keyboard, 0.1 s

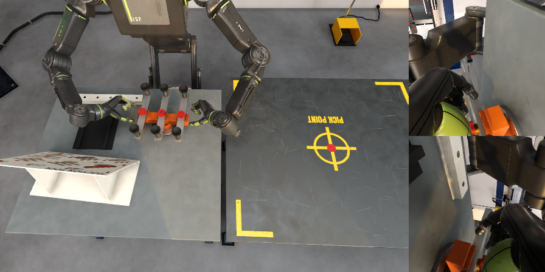R -337 881 565, 78 63 -5, 7 -1 100, 38, tips 15 10 125, 15 83 126, 6 44 75, -10 40 67, -21 39 60. L -72 879 542, -79 61 6, -8 -1 -100, 38, tips 15 -10 124, 15 -84 126, 6 -44 75, -10 -40 66, -22 -39 60. Base. Camera 965, -2 89 45, 100 3 0

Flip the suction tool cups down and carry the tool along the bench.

R> d6 f5 s1 L> a6 f5
